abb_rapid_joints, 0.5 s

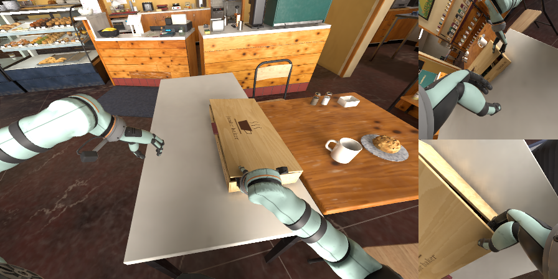R joints 45 16 -46 111 52 -104 -102, 493 37 870, 86 43 -28, -30 -2 -95, 12, tips 12 27 105, 18 52 105, 3 52 105. L joints 9 87 10 128 116 -74 4, 401 310 988, 9 8 -99, -59 81 1, 33, tips 13 -18 105, 18 -63 105, 3 -63 105. Torso joints 220. Base. Head 17 36. Camera 157 28 1347, 68 24 -69, 29 -95 -4
T_ROB_R: MoveAbsJ [44.9,16.4,-46.5,110.7,52.0,-104.2,-102.3], vmax, fine, tool0;
T_ROB_R: g_MoveTo 12.4;
T_ROB_R: Set_thumb [12.5,26.8,104.7];
T_ROB_R: Set_index [17.9,51.8,105.0];
T_ROB_R: Set_middle [3.3,51.8,105.1];
T_ROB_L: MoveAbsJ [8.9,86.7,9.6,127.7,116.1,-73.7,4.1], vmax, fine, tool0;
T_ROB_L: g_MoveTo 32.7;
T_ROB_L: Set_thumb [12.8,-18.0,104.6];
T_ROB_L: Set_index [18.0,-63.4,105.1];
T_ROB_L: Set_middle [3.2,-63.2,104.9];
Set_torso [220.3];
Set_base [0.0,0.0,0.0];
Set_head [17.3,35.5];

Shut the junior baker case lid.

T_ROB_R: MoveAbsJ [44.5,16.1,-48.1,111.1,51.0,-106.4,-101.2], vmax, fine, tool0;
T_ROB_R: g_MoveTo 10.1;
T_ROB_R: Set_thumb [12.5,26.9,104.7];
T_ROB_R: Set_index [17.6,50.2,104.7];
T_ROB_R: Set_middle [3.6,50.3,104.5];
T_ROB_L: MoveAbsJ [8.8,86.7,9.7,127.8,116.1,-73.7,4.1], vmax, fine, tool0;
T_ROB_L: g_MoveTo 32.8;
T_ROB_L: Set_thumb [12.8,-17.8,104.6];
T_ROB_L: Set_index [18.4,-63.7,105.2];
T_ROB_L: Set_middle [3.2,-63.3,104.9];
